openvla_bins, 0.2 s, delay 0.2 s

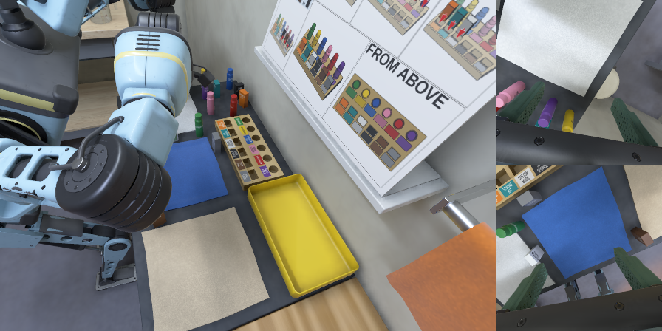R -183 -110 630, -11 63 77, 10 78 -62, 94. L -279 -368 906, -9 66 75, -58 -65 50, 94. Base. Camera 1440, 9 -64 -77

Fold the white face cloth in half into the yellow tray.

121 120 140 125 142 149 199 122 128 128 128 112 108 199 128 128 128
